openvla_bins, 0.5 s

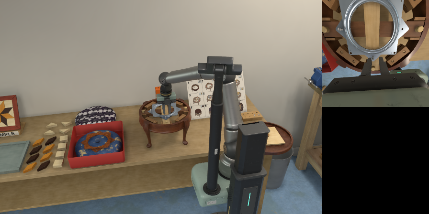R 36 29 1804, 5 85 53, 99 -12 10, 21. Base. Camera 1224, -5 -84 -53

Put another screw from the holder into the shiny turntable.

213 102 147 128 128 128 49 128 128 128
